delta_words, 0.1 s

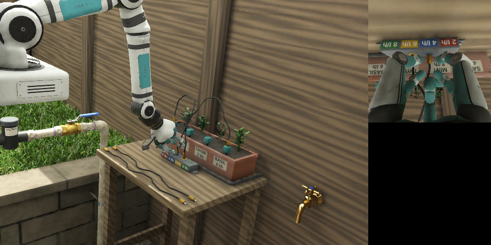R 20 551 1408, 53 70 48, 7 -60 80, 34, tips 0 -36 147, 35 -12 147, 10 15 146, 13 -17 93, -17 -6 146. Camera 1432, 3 31 95, 100 -10 0

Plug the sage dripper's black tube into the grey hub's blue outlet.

R left 18 up 37 near 22 tipnear 1 tipleft 1 open 1t500500500i500500500m500500500r500500501l500500500
